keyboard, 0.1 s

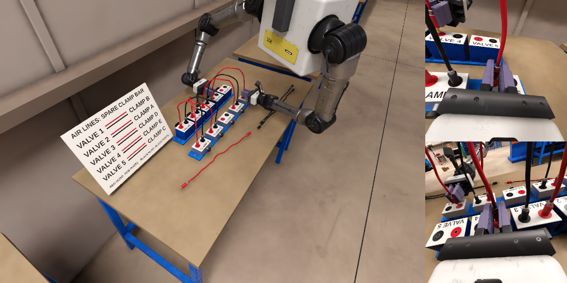R 2 776 1156, 78 9 -62, -62 0 -78, 12. L 198 805 1196, -78 8 63, 63 0 78, 12. Base. Camera 885, 1 71 70, 100 -1 0

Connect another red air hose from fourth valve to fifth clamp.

R> x12 L> f1 x12
